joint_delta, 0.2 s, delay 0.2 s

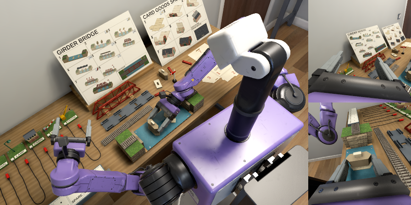R joints 112 20 43 112 51 -22 47, 382 91 53, -12 85 -50, 99 14 0, 67. L joints 21 0 -125 138 22 129 -101, 428 382 283, 90 -43 -9, -43 -83 -36, 94. Torso joints 738. Base. Camera -116 315 964, 53 -25 -81, -54 -84 -9

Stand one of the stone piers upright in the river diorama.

R477501504492495509479488 B500500500
